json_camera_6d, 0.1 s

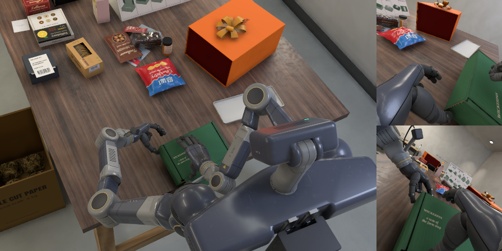R -13 120 1614, -37 16 92, -32 -95 4, 96, tips 16 -27 115, 21 116 118, 4 116 119, -12 117 115, -28 114 95. L -113 65 1699, 68 53 50, -20 80 -57, 74, tips 15 -2 124, 23 -91 126, 6 -91 125, -10 -40 66, -21 -39 60. Base. Camera 1496, 10 -56 -82
{"right": {"position": [-0.013, 0.120, 1.614], "rotation": [-0.874, 0.278, -0.398, -0.320, -0.947, 0.041], "gripper": 0.096, "thumb": [0.016, -0.027, 0.115], "index": [0.021, 0.116, 0.118], "middle": [0.004, 0.116, 0.119], "ring": [-0.012, 0.117, 0.115], "little": [-0.028, 0.114, 0.095]}, "left": {"position": [-0.113, 0.065, 1.699], "rotation": [0.706, -0.292, -0.645, -0.196, 0.796, -0.573], "gripper": 0.074, "thumb": [0.015, -0.002, 0.124], "index": [0.023, -0.091, 0.126], "middle": [0.006, -0.091, 0.125], "ring": [-0.010, -0.040, 0.066], "little": [-0.021, -0.039, 0.060]}, "base": [0.000, 0.000, 0.000]}

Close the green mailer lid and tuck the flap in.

{"right": {"position": [-0.017, 0.119, 1.628], "rotation": [-0.880, 0.275, -0.387, -0.289, -0.957, -0.023], "gripper": 0.096, "thumb": [0.017, -0.024, 0.116], "index": [0.021, 0.116, 0.118], "middle": [0.004, 0.117, 0.119], "ring": [-0.012, 0.117, 0.116], "little": [-0.029, 0.115, 0.094]}, "left": {"position": [-0.115, 0.064, 1.700], "rotation": [0.706, -0.293, -0.645, -0.195, 0.795, -0.575], "gripper": 0.072, "thumb": [0.015, -0.004, 0.124], "index": [0.023, -0.091, 0.125], "middle": [0.006, -0.091, 0.125], "ring": [-0.010, -0.040, 0.066], "little": [-0.021, -0.039, 0.060]}, "base": [0.000, 0.000, 0.000]}
